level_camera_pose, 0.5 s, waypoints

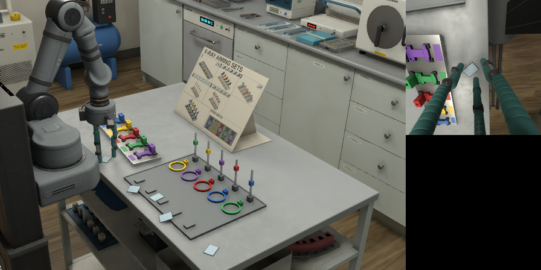R -324 921 1582, 1 100 0, -30 1 -95, 50. Base. Camera 951, 1 47 88, 100 -2 0
R419730646501600500470501405050 B500500500

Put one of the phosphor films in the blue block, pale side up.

R418733646
